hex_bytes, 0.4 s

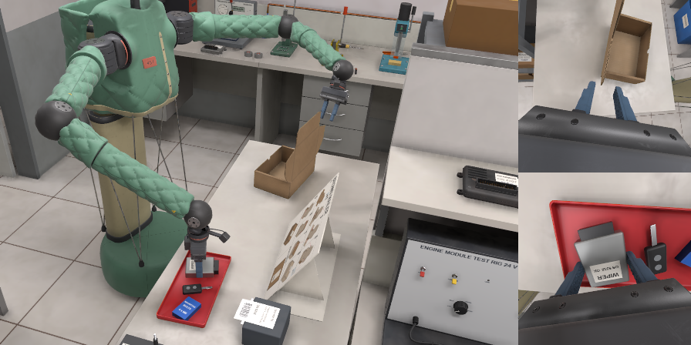R -145 1151 1198, 1 100 0, 6 0 -100, 75. L 328 948 1898, -29 82 -49, -86 0 50, 34. Base. Camera 1180, 2 55 84, 100 -4 0

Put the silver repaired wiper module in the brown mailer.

7FF8016477FF8077FF64C8057FF803800800800B1B800800800
